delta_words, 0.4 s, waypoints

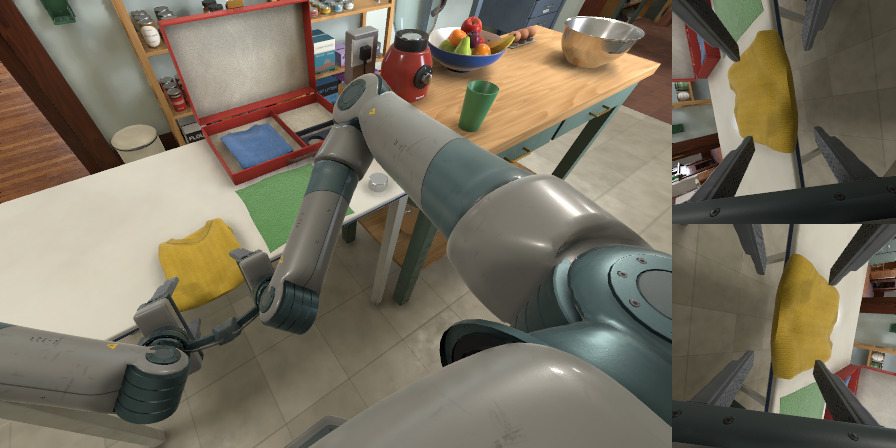R -199 580 351, -51 63 59, -34 -78 53, 90. L -313 580 277, -33 62 71, 34 78 -53, 90. Base. Camera 607, 0 76 65, 100 0 0

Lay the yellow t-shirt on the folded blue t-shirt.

R left 7 down 7 away 12 tipaway 0 L left 8 down 7 away 12 tipaway 0 B500500500
